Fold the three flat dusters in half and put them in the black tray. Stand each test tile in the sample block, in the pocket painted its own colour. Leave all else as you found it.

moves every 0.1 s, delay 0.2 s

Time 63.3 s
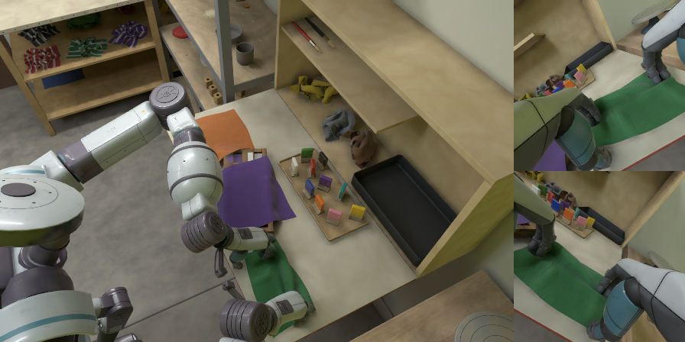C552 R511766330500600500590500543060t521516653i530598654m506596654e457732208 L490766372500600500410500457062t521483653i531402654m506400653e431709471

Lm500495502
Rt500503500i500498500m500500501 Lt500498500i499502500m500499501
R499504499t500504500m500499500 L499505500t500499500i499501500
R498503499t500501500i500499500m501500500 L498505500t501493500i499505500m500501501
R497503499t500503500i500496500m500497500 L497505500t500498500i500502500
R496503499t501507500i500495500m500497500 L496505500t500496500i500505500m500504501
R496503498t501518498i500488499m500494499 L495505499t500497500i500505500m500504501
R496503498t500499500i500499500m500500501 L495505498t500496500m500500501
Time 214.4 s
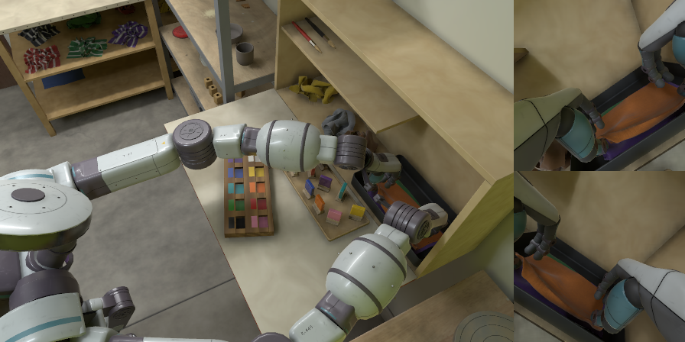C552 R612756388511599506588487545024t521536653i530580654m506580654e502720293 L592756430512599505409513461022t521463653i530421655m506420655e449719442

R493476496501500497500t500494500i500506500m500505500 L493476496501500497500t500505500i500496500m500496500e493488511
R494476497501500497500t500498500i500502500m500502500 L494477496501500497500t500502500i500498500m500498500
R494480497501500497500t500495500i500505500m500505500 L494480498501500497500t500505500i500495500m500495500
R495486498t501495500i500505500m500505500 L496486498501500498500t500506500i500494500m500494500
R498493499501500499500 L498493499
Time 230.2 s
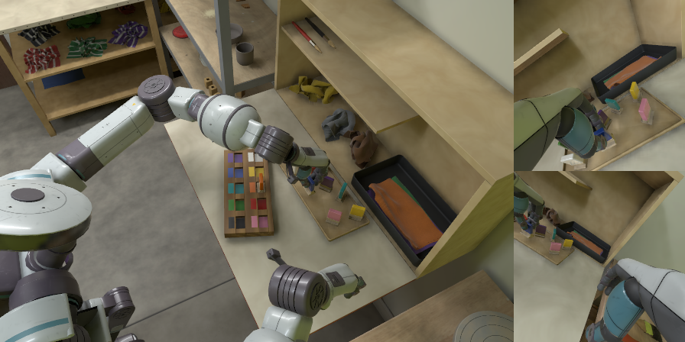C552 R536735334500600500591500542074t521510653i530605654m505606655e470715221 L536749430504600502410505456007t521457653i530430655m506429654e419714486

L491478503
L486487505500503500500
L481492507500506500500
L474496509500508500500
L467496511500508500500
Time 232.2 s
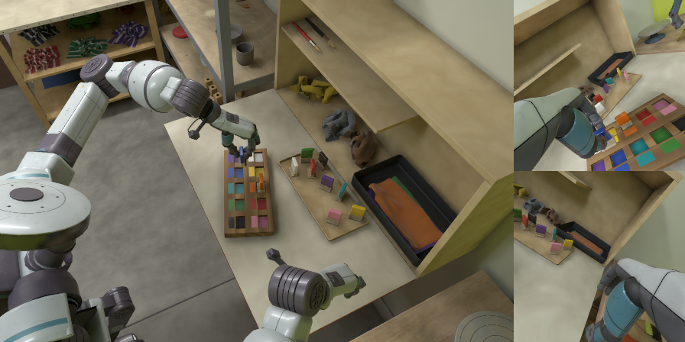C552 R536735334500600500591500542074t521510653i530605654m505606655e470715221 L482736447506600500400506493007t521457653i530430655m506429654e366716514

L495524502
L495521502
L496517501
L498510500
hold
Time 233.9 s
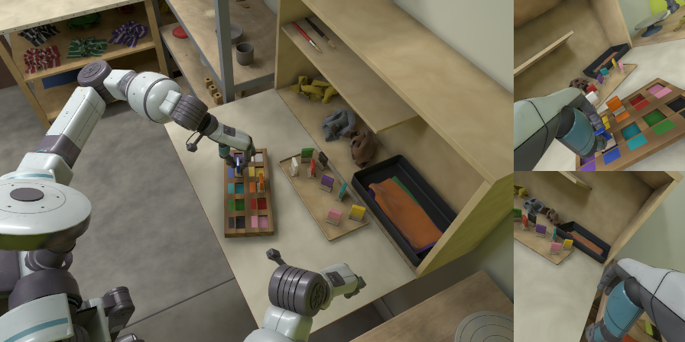C552 R536735334500600500591500542074t521510653i530605654m505606655e470715221 L479751448505600500400505493007t521457653i530430655m506429654e361723516

L500503500
L500502500
L500502500t502488497m500504499
hold
hold
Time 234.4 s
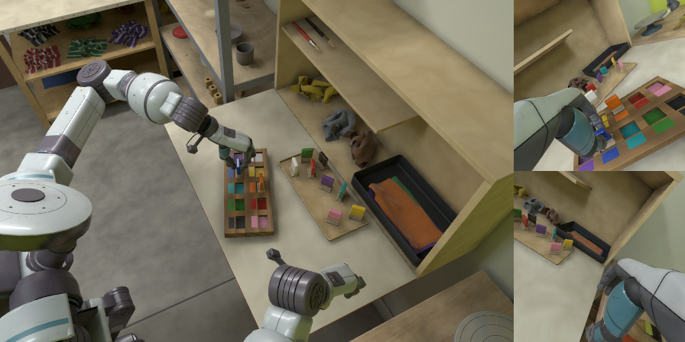C552 R536735334500600500591500542074t521510653i530605654m505606655e470716221 L479752448505600500400505493007t521457653i530430655m506429654e361723516

hold
Lt501491497i500506498m500503498
Lt500497499i500502499m500501499
Lt500501500i500499500m500499500
hold
Lt500501500i500499500m500499500
Lt500501500m500499500
Lt500503500i500497500m500497500
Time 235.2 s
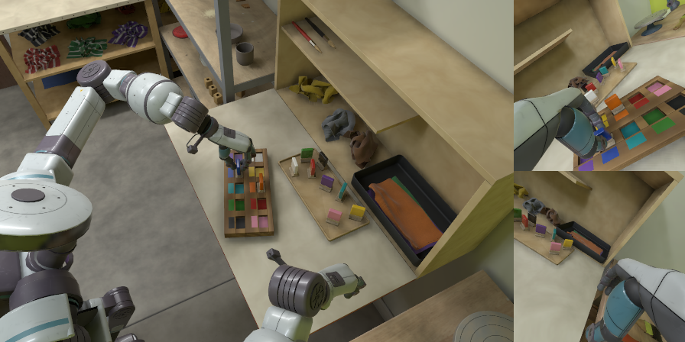C552 R536735334500600500591500542074t521510653i530605654m505606655e470716221 L479753448505600500400505493010t521458653i530428655m506427655e361723516

Lt500505500i500494500m500494500
Lt500504500m500495500
Lt500501500i500497500m500497500
hold
hold
L500494500
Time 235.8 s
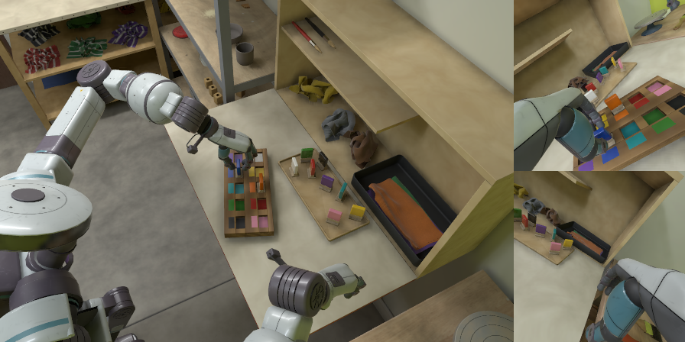C552 R536735334500600500591500542074t521510653i530605654m505606655e470716221 L479753448505600500400505493020t521462653i530422655m506421655e361723516

L500488500
L500482500
L501481500
L507480501
L515482501
L525489502500499500500e522493494
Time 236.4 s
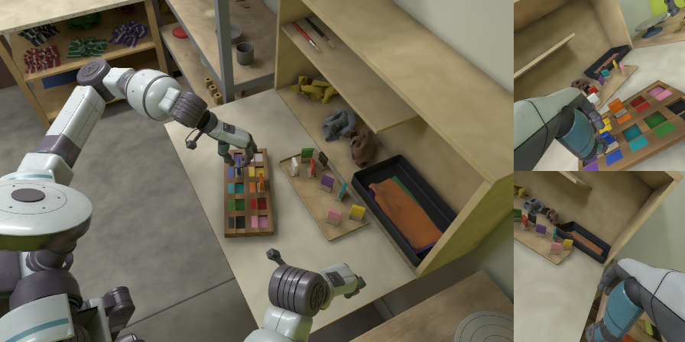C552 R536735334500600500591500542074t521510653i530605654m505606655e470716221 L479747448505600500400505493020t521462653i530422655m506421655e362721516

L532496503500497500500e527493492
L539501504500496500500e531496491
L544502504501496500500e535497489
L549502504501496500500e538498487
L550501505501496499500e538497485
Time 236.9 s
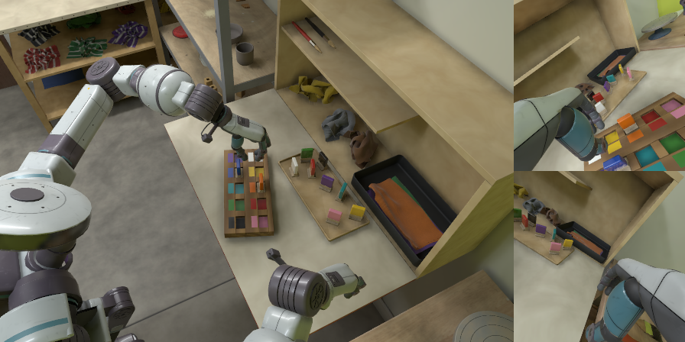C552 R536735334500600500591500542074t521510653i530605654m505606655e470715221 L492742449505600500401505490020t521462653i530422655m506421655e373718513

L548503505500496499500e536501485
L544502504500496499500e532498485
L536503503500496499500
L528503503501496498500
L519506502
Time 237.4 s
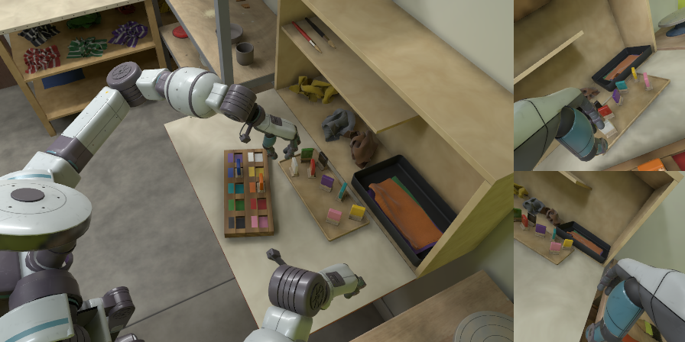C552 R536735334500600500591500542074t521510653i530605654m505606655e470715221 L515743451504600500401504484020t521462653i530422655m506421655e391717505

L513509502
L508512501
L505514501500500500500
L503515500
L501515500
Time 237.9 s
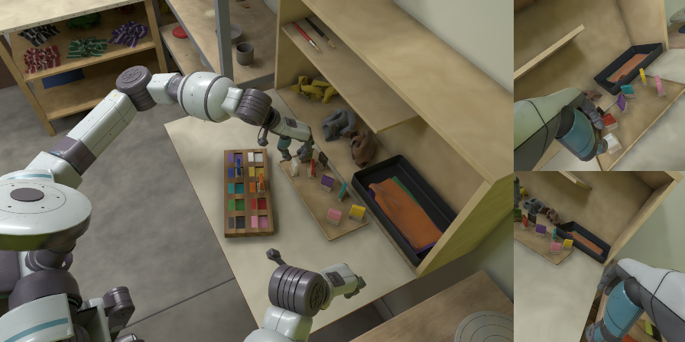C552 R536735334500600500591500542074t521510653i530605654m505606655e470715221 L525746452505600501402505480020t521462653i530422655m506421655e398719502

L500516500
L499515500
L500513500e499503501
L500509500
hold
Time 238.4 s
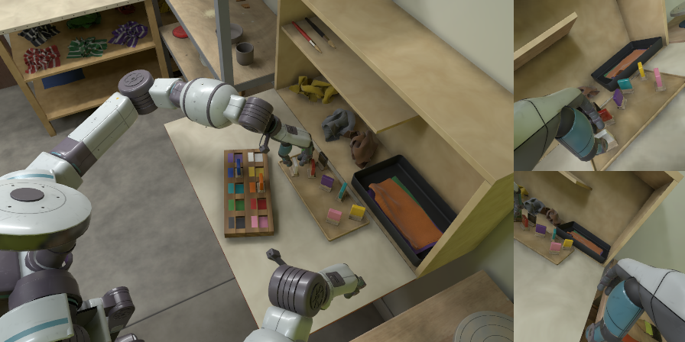C552 R536735334500600500591500542074t521510653i530605654m505606655e470715221 L526754452505600501402505480020t521462653i530422655m506421655e398723502

hold
hold
Lt500496500i500505500m500504500
Lt500494500i500506500m500506500
Li500506500
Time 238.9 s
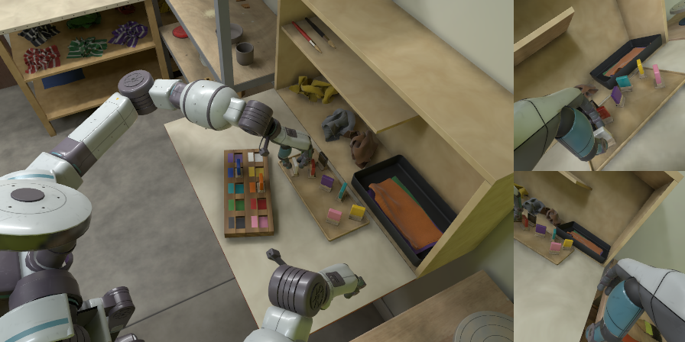C552 R536735334500600500591500542074t521510653i530605654m505606655e470715221 L526756452505600501402505480020t521462653i530422655m506421655e398723502

Lt500495500i500507500m500506500
Lt500500499i500502500m500506500
Lt500497499i500503499m500501499
Lt501492497i500505497m500501498
Lt501486496i500507497m500501498
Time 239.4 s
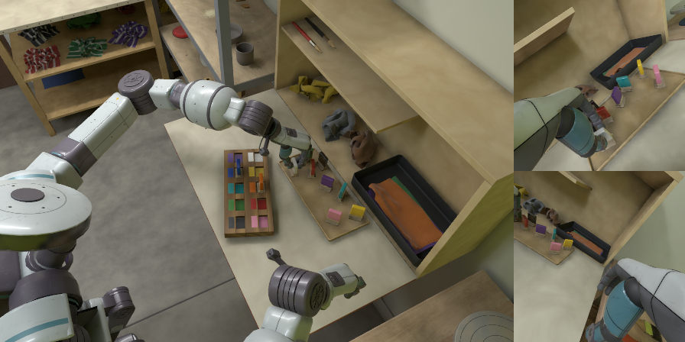C552 R536735334500600500591500542074t521510653i530605654m505606655e470715221 L526756452505600501402505480009t521459654i530429656m506429656e398723502

Li500507497m500503498
hold
hold
L500493500
L500485500
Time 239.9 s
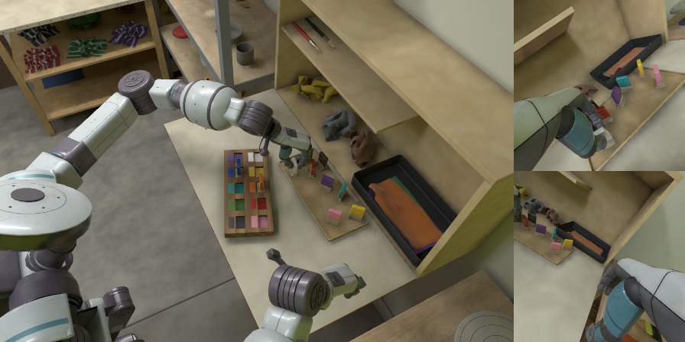C552 R536735334500600500591500542074t521510653i530605654m505606655e470715221 L526756452505600501402505480007t521456653i530429654m506428654e398723502

L500477500
L499475500
L498474500e499486499
L497473501
L494474503
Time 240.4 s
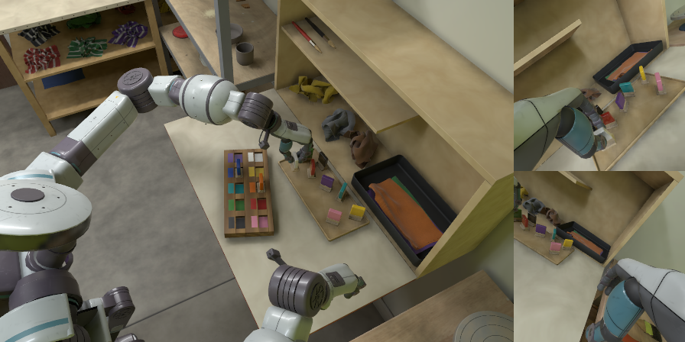C552 R536735334500600500591500542074t521510653i530605654m505606655e470715221 L526748452505600501402505480007t521456653i530429654m506428654e398720502

L490478504
L481484508500502500500
L472490512500504500500
L461493517500506500500e463500518
L456494520500506500500
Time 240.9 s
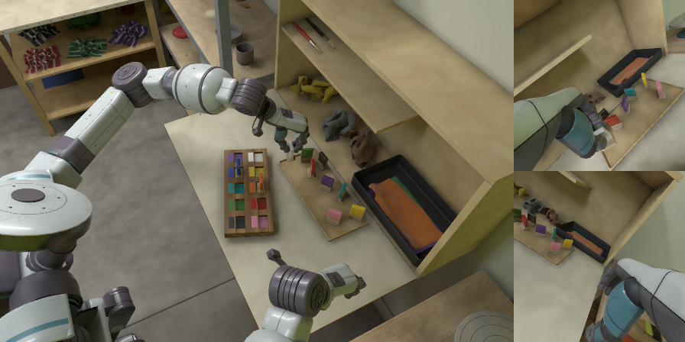C552 R536735334500600500591500542074t521510653i530605654m505606655e470715221 L520737454505600501402505482007t521456653i530429654m506428654e395715503

L457495518500506501500
L465498514499506501500
L477503509
L487508506
L492515503
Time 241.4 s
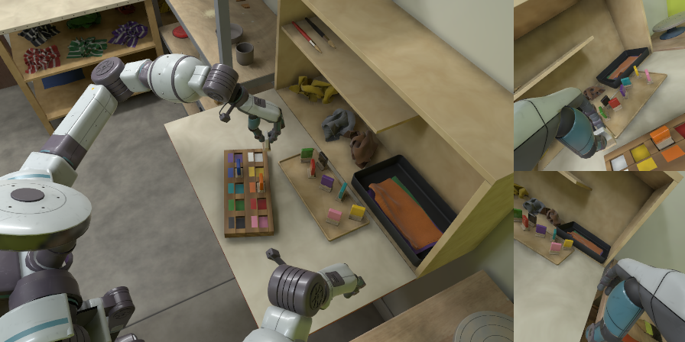C552 R536735334500600500591500542074t521510653i530605654m505606655e470716221 L501735463506600500401506492007t521456653i530429654m506428654e376717511

L493519503
L494523503e491507503
L495523502e491508503
L496521502e491507503
L497517501
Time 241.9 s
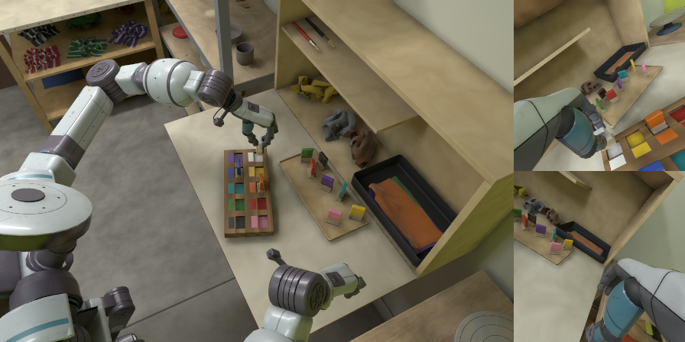C552 R536735334500600500591500542074t521510653i530605654m505606655e470716221 L497744464505600500400505492007t521456653i530429654m506428654e370721514

L498510501
hold
L500500500
hold
hold
L500501500500501500500
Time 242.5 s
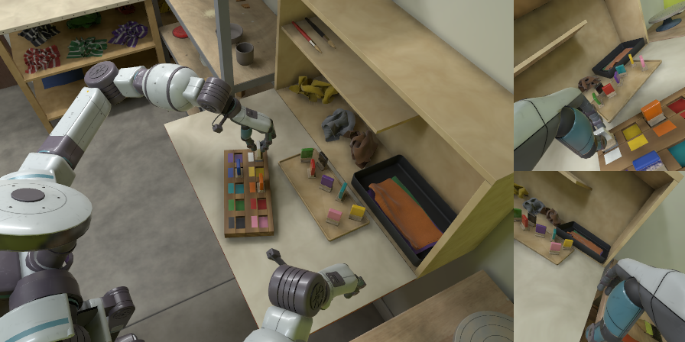C552 R536735334500600500591500542074t521510653i530605654m505606655e470716221 L496749465505600500400505492007t521456653i530429654m506428654e367723515

hold
L501501501
L501501501500501500500
L501502500
L500502500
L500503500
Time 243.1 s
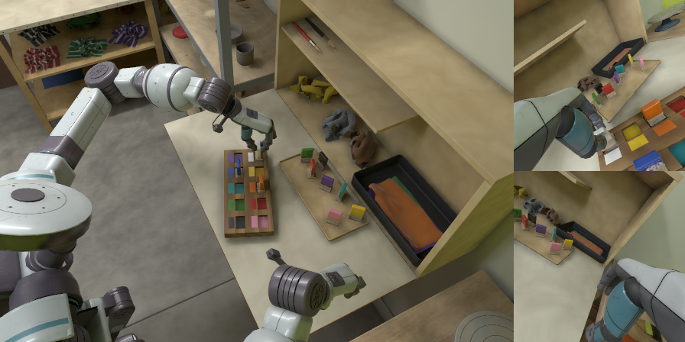C552 R536735334500600500591500542074t521510653i530605654m505606655e470715221 L496750465505600500400505493007t521456653i530429654m506428654e367724515

L500503500
L500504500
L500504500
L500504500
L500503500
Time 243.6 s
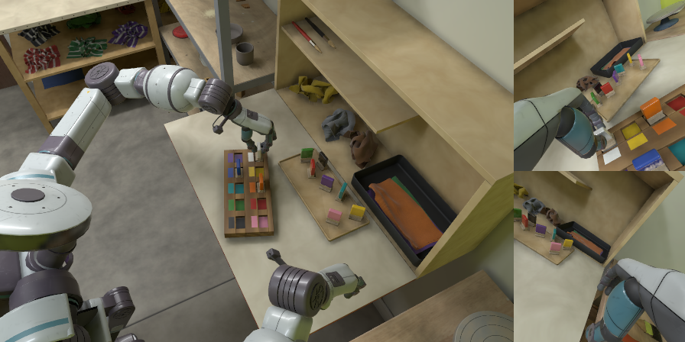C552 R536735334500600500591500542074t521510653i530605654m505606655e470716221 L496751465505600500400505494007t521456653i530429654m506428654e367724515

hold
hold
hold
Lt501494499i500504499m500502500
Lt500499500i500501500m500501500
Lt500501500i500499500m500499500
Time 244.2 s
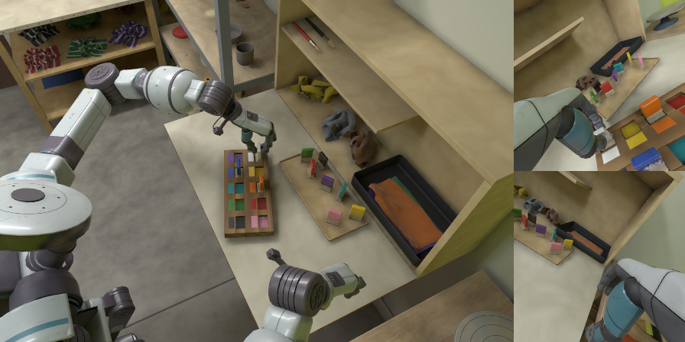C552 R536735334500600500591500542074t521510653i530605654m505606655e470716221 L496753465505600500400505494007t521456653i530429654m506428654e367725515

hold
Lt500501500i500499500m500498500
Li500499500m500498500
Lt500505500i500494500m500495500
Lt500505500i500494500m500495500
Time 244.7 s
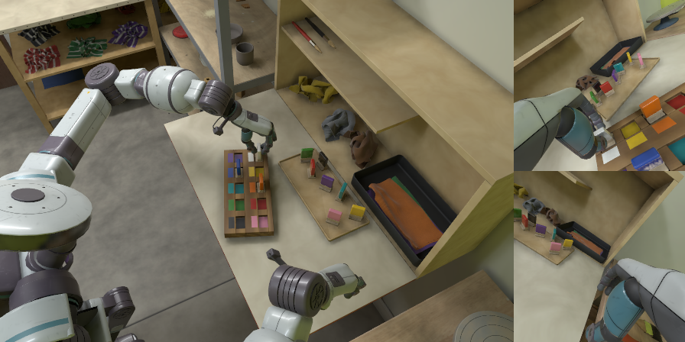C552 R536735334500600500591500542074t521510653i530605654m505606655e470716221 L496753465505600500400505494011t521458653i530427655m505426655e367725515

hold
hold
hold
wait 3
L500494500
L500488500
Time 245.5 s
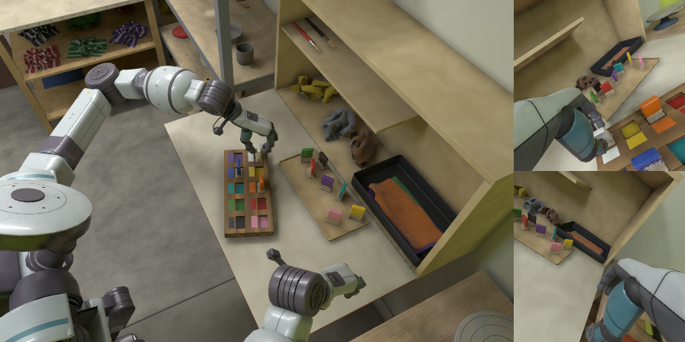C552 R536735334500600500591500542074t521510653i530605654m505606655e470716221 L496753465505600500400505494022t521463653i530421655m505421655e367725515

L500482500
L501481499
L505480494e509490497
L510482489500499500500e515488495
L515488483500494500500e523487492
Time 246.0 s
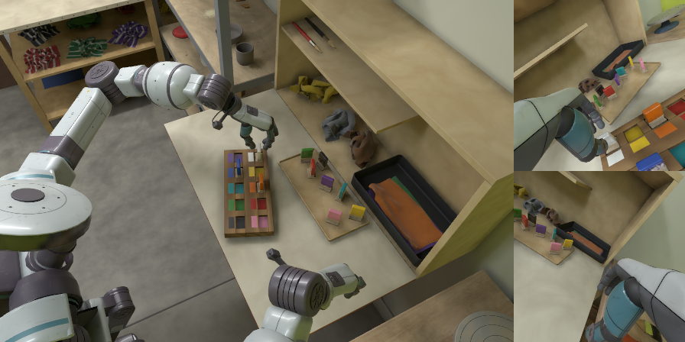C552 R536735334500600500591500542074t521510653i530605654m505606655e470715221 L496746465505600500400505494022t521463653i530421655m505421655e368723514

L519495481501488500500
L523500476501485500500
L525501474500484500500
L528500470500484499500
L530500468501484499500e545487477
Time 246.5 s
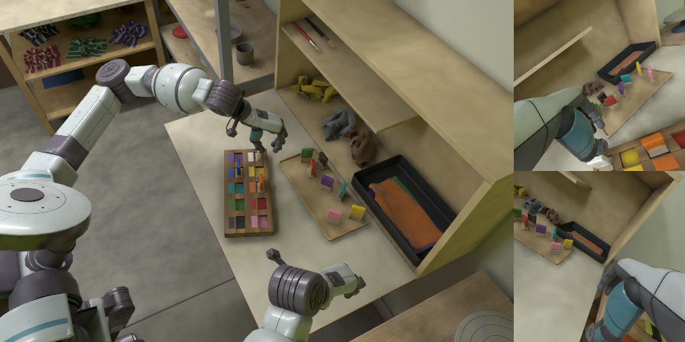C552 R536735334500600500591500542074t521510653i530605654m505606655e470715221 L505742456505600501403505478022t521463653i530421655m505421655e380718510

L532500466501484500500e549486472
L533500465501484500500e549487469
L534501464501484500500e550490465
L534501465501484499500e549491462
L535500464500484499500e547489459
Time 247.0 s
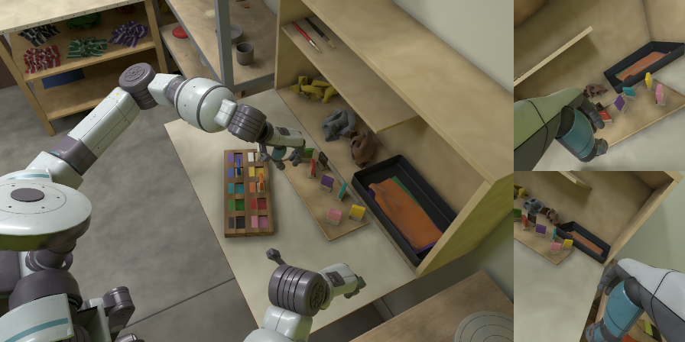C552 R536735334500600500591500542074t521510653i530605654m505606655e470715221 L520742440504600502412505452022t521463653i530421655m505421655e403712498

L533502465500485500500
L533501466501485500500
L531500467501485499500
L529501469501484499500e536494453
L527502471501484499500e531494454
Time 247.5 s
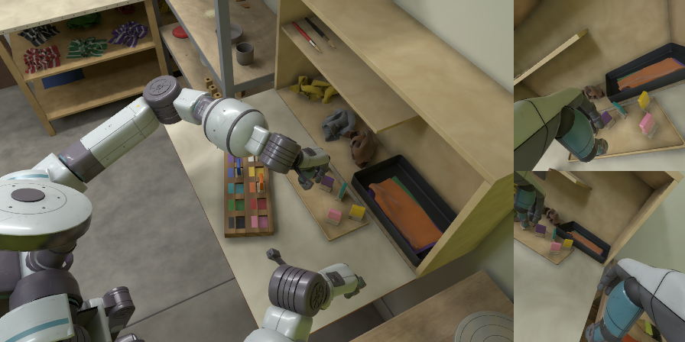C552 R536735334500600500591500542074t521510653i530605654m505606655e470715221 L537743422503600503429504430022t521463653i530421655m505421655e426708477

L524501475501484500500
L521501478500485500500
Re500501500 L517502482500485499500e520492460
Re500501500 L514503486501485499500e514486464
L510505489501490499500e509490474
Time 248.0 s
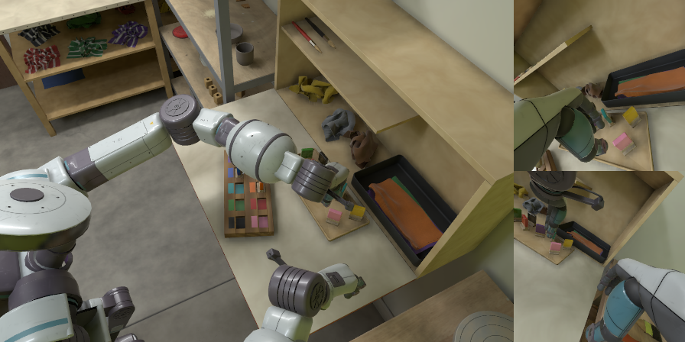C552 R536735334500600500591500542074t521510653i530605654m505606655e470715221 L549743409502600504450504413022t521463653i530421655m505421655e442706454

L507508492
L505512495
L504513497
L503509498
hold
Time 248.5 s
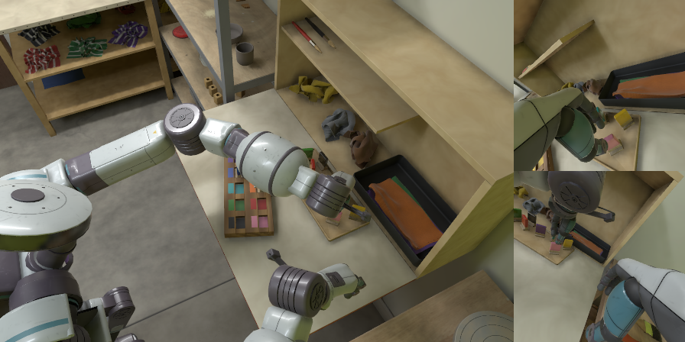C552 R536735334500600500591500542074t521510653i530605654m505606655e470716221 L553747405502600505460505408022t521463653i530421655m505421655e447704442

hold
hold
hold
L500503501
L500507500
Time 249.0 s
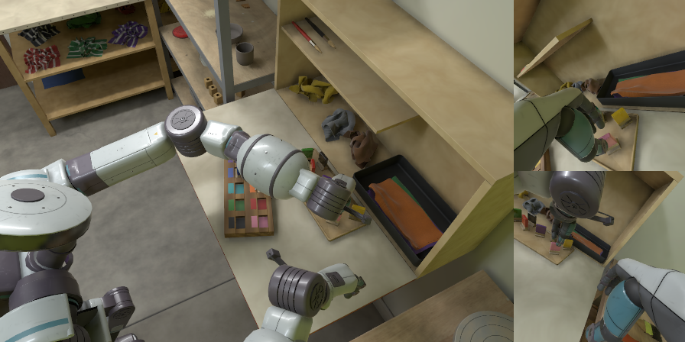C552 R536735334500600500591500542074t521510653i530605654m505606655e470715221 L554749404502600505460505408022t521463653i530421655m505421655e447705442

L500510500
L500511500
L500511500
L500512500
L500510500
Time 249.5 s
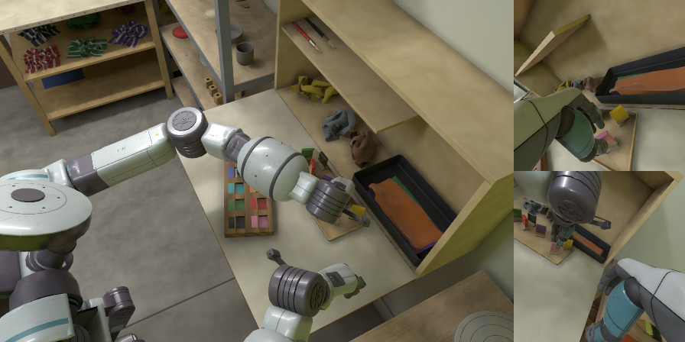C552 R536735334500600500591500542074t521510653i530605654m505606655e470716221 L554752404502600505460505408022t521463653i530421655m505421655e447707443

L500508500
L500504500
hold
hold
Lt500496500i499504500m500504500
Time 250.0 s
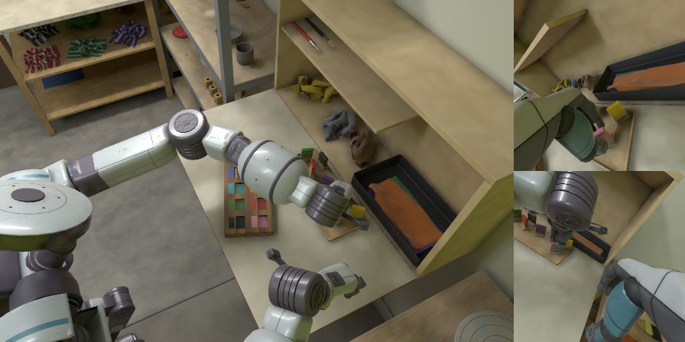C552 R536735334500600500591500542074t521510653i530605654m505606655e470716221 L554756404502600505460505408022t521463653i530421655m505421655e448710443

Lt500495500i499506500m500505500
Lt500495500m500506500
Lt500495500i500506500m500506500
Lt500496500i500506500m500506500
Lt500501500i500506500m500503500
Lt501496499i500503499m500501499
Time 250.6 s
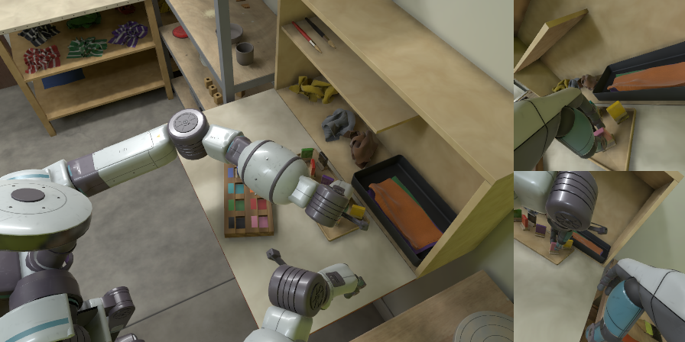C552 R536735334500600500591500542074t521510653i530605654m505606655e470716221 L554756404502600505460505408010t521458653i530428655m505427655e448710443

Lt501491497i500504497m501501498
Lt502486496i500505497m501502498
Lt501487496i500506497m500503498
Li500508498m500504499
hold
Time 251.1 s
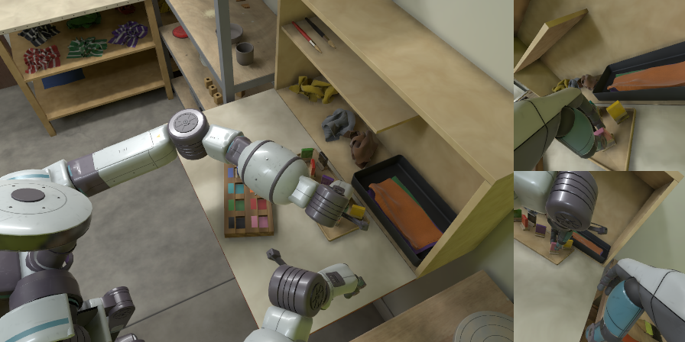C552 R536735334500600500591500542074t521510653i530605654m505606655e470716221 L554756404502600505460505408008t521457653i530429654m506428654e448710443

Lt501489497
hold
hold
L500493500e500493498
L500485500e498488498
L499477500
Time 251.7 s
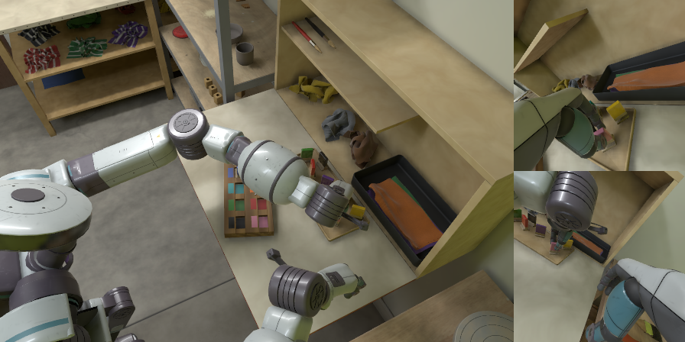C552 R536735334500600500591500542074t521510653i530605654m505606655e470716221 L554756404502600505460505408007t521457653i530429655m506428655e448710443

L499475499
L497474499
L497473500
L494474500
L491478500500501500500
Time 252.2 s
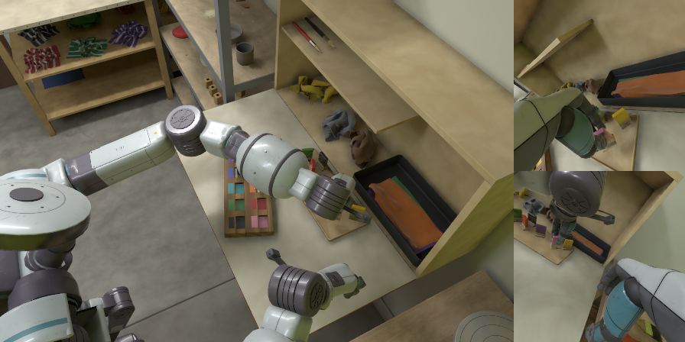C552 R536735334500600500591500542074t521510653i530605654m505606655e470715221 L553746404502600505460505408007t521457653i530429655m506428655e447704442

L488486499500506500500e491488513
L486493500500511500500e488492522
L483497499500515501500
L481496499500516501500
L478498499499516500500
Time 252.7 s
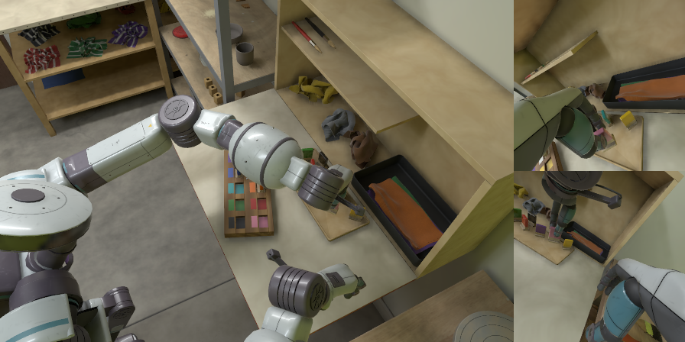C552 R536735334499600500591501542074t521510653i530605654m505606655e470716221 L549738404503600505454506412007t521457653i530429655m506428655e443699447

L475498499499516500500
L473498499499516501500
L472498498500516501500e481499528
L472498498500515501500e479498528
L471498498499515500500e479501528
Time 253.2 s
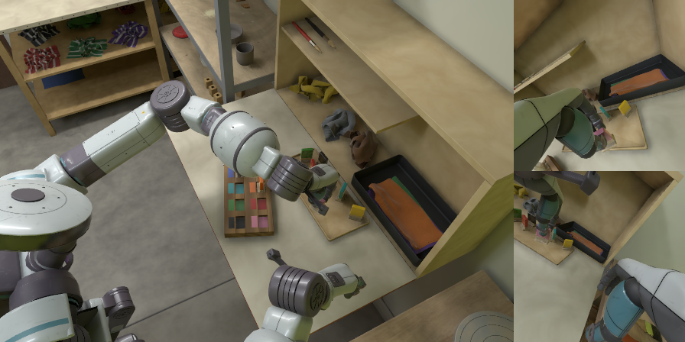C552 R536735334500600500591500542074t521510653i530605654m505606655e470716221 L537736403504600504431506428007t521457653i530429655m506428655e435699462

L470498499499516501500e478502528
L470499499499516501500
L471499498500516501500
L472499498500515501500
L474499498499515501500
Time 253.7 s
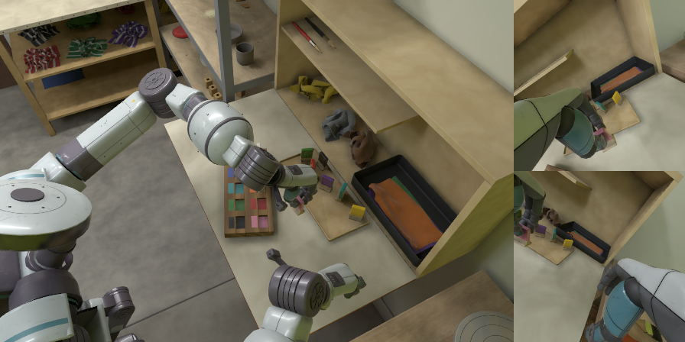C552 R536735334500600500591500542074t521510653i530605654m505606655e470715221 L523735403505600503414506449007t521457653i530429655m506428655e424700476

L475499499499515501500
L477499499499516500500
L480499499500516500500e482506517
L484500499500516501500e483506516
L486500499499515501500e485505513
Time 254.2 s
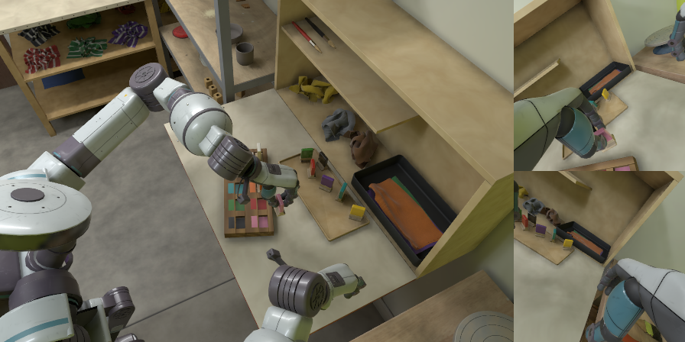C552 R536735334500600500591500542074t521510653i530605654m505606655e470715221 L510735401506600502404506474007t521457653i530429655m506428655e415703487

L489504500499510501500e490508510
L490508500e493507507
L492515500e495508506
L494519499
L494523499
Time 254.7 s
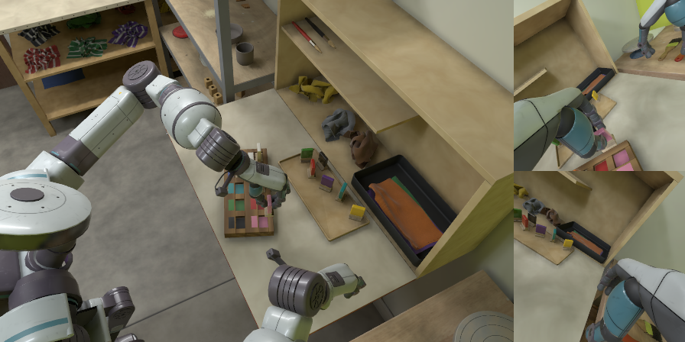C552 R536735334500600500591500542074t521510653i530605654m505606655e470715221 L503736401505600500400505494007t521457653i530429655m506428655e409707493

L495523500
L495521500
L496517500
L497510499
L499504500
